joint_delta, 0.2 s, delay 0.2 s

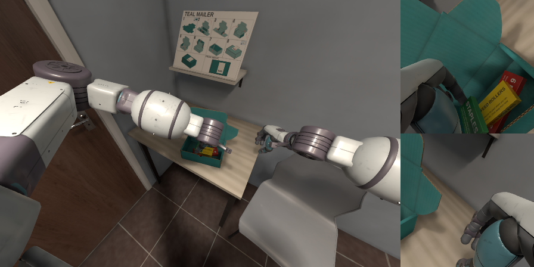R joints 102 57 -93 123 36 -52 72, 690 -124 941, 14 18 -97, 96 23 17, 26, tips 21 35 153, 30 81 155, 6 81 154. L joints 115 42 -112 122 39 -91 82, 649 167 898, 0 40 -91, -100 -2 0, 41, tips 21 -16 153, 22 -99 155, 9 -56 78. Torso joints 463. Base. Head 18 44. Camera 204 25 1426, 69 22 -69, 30 -95 0

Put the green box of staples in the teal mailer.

R501500501501500500500499t500500500i500500500m500501500 L466462488424473541502485t501488499i501512499m500500500 B500500500
